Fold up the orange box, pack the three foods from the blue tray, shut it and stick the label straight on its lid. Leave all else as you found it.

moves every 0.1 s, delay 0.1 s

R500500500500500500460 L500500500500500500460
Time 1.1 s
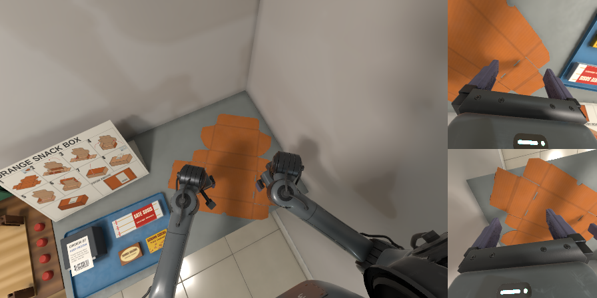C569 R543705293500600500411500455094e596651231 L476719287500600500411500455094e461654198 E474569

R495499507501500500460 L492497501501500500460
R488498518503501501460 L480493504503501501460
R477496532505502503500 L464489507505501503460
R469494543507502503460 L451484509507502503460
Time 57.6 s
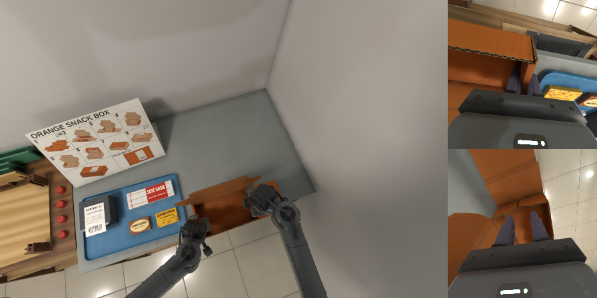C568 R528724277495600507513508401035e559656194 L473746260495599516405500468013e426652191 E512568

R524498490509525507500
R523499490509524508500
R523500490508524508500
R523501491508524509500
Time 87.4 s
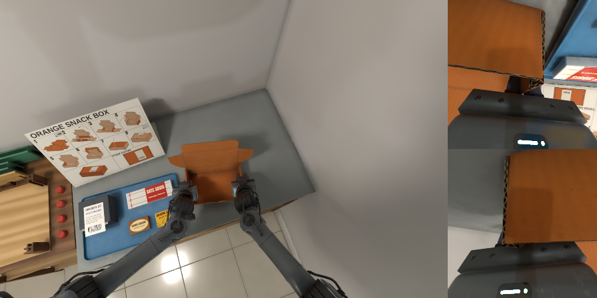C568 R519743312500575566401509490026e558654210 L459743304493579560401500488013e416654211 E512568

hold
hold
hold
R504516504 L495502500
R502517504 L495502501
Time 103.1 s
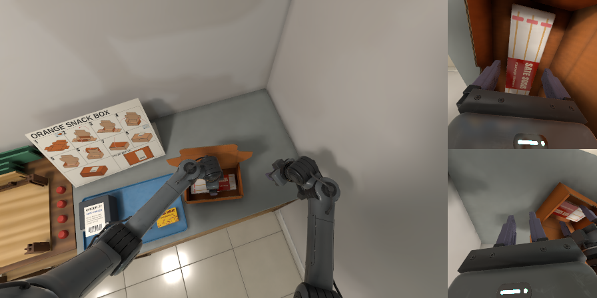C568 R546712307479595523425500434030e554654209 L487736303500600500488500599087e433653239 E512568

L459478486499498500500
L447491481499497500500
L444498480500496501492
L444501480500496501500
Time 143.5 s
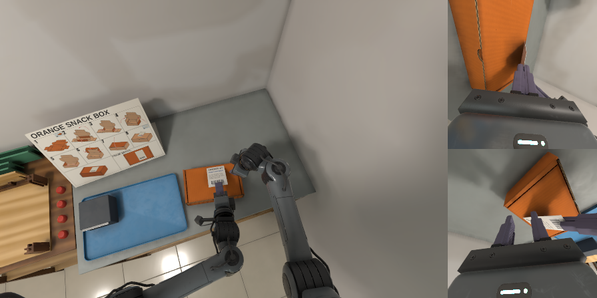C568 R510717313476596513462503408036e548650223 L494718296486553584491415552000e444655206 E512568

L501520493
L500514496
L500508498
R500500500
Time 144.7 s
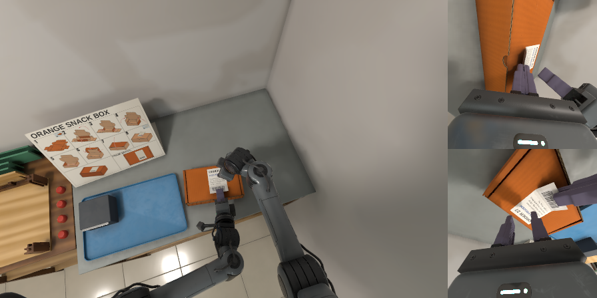C568 R495721310475596513463503407036e544649225 L495728292486553584491415552000e447654206 E512568

R490520498e501494512
R498519499e503494512
R502512500e502497505
L500500498
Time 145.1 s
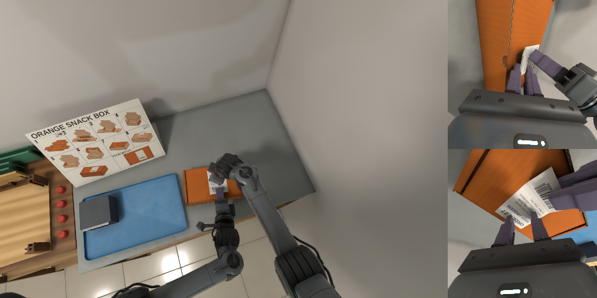C568 R489730309475596513464503407036e543646230 L494728292486553584491415552012e447654206 E512568

L499497490
R500504498 L496492481500500500504
R500496497 L484489474
R501489495 L472488470500500500508e463499478
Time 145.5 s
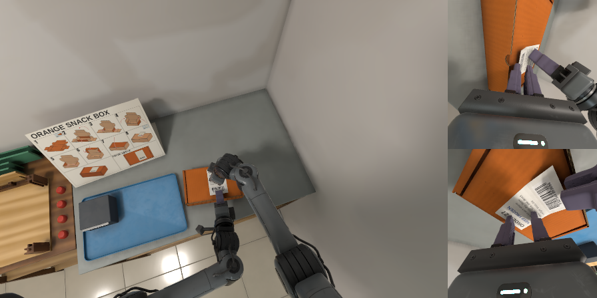C568 R489730309475596513464503407036e543646230 L494726288486553584491415552012e445654203 E512568

R501490489 L468487468e461496477
R502496483 L467486471500500500520e464491469
R504501479 L457483479e457488472
R503503480 L447480490501500500516e448486483
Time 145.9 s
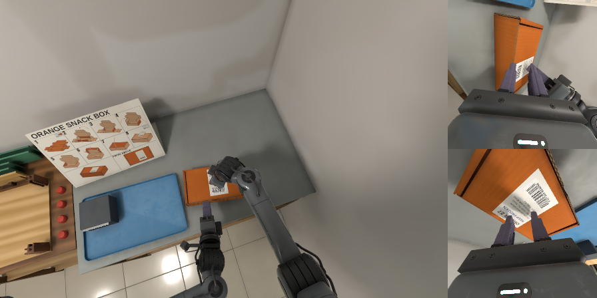C568 R490727305475596513464503407036e545649224 L481720274487554583491416553034e429652191 E512568

R500509488 L452482497e454487492
R501515495 L467488499
R503511498 L485494499
R502505500 L496498500
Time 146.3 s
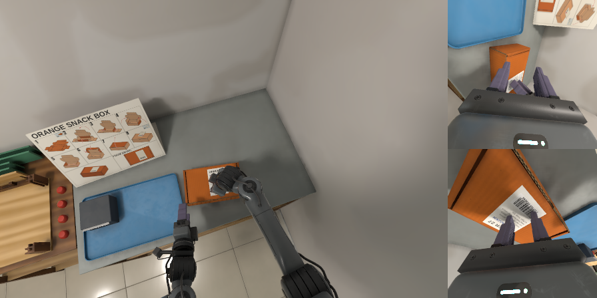C568 R490731299475596513464503407036e548651219 L461713271487553584491415552050e410647185 E512568

hold
hold
R502495499 L500500500500500500540
R504484500500500500512 L500500500500500500540
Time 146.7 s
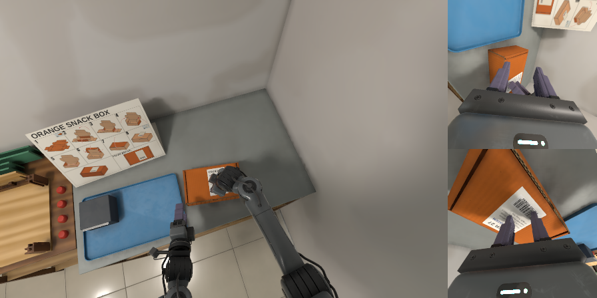C568 R490731299475596513464503407036e547651219 L460712271487553584491415552050e409646185 E512568

R512471503 L500500499500500500540
R523467505500500500531 L500500500500500500540
R534471506 L501500500500500500540
R539475506500500500540 L500500500500500500527
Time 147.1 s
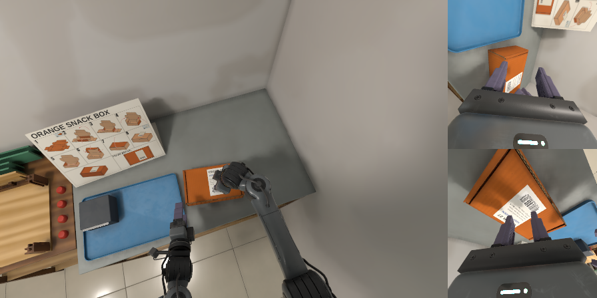C568 R496720299475596513464503407036e548653215 L460712271487553584491415552067e408646185 E512568

R541477507500500500539
R540479507500500500534
R533483506
R523488504
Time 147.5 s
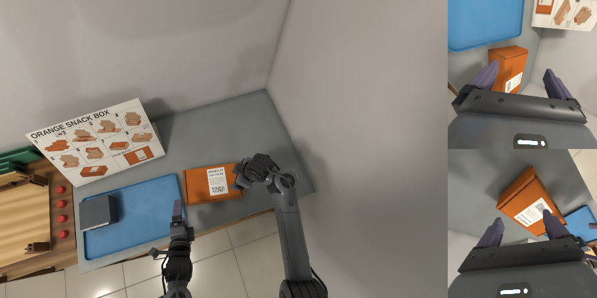C568 R514709303475596513464503407089e545653213 L460712271487553584491415552094e408646185 E512568

R511494502
R503499501
R500500500
hold
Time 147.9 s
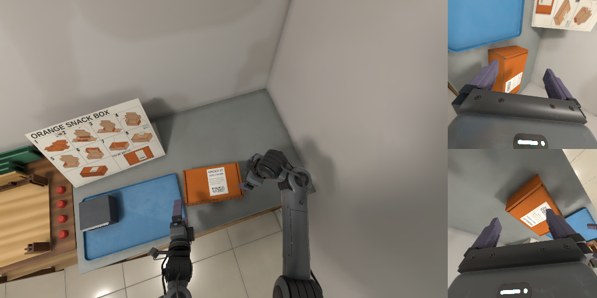C568 R520706304475596513464503407094e542652214 L460712271487553584491415552094e408646185 E512568

hold
hold
hold
hold
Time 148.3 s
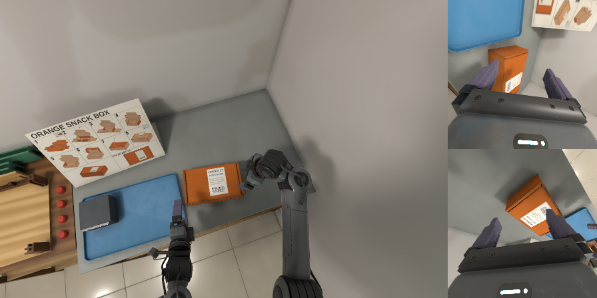C568 R520706304475596513464503407094e542652214 L460712271487553584491415552094e408646185 E512568

hold
hold
hold
hold
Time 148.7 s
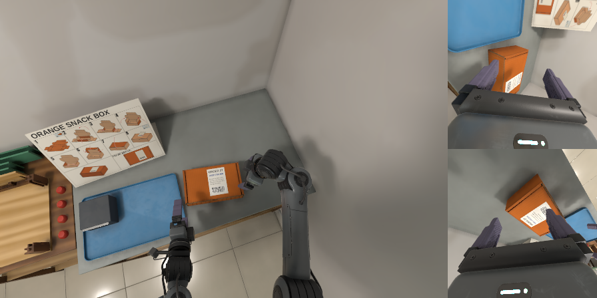C568 R520706304475596513464503407094e542652214 L460712271487553584491415552094e408646185 E512568

done
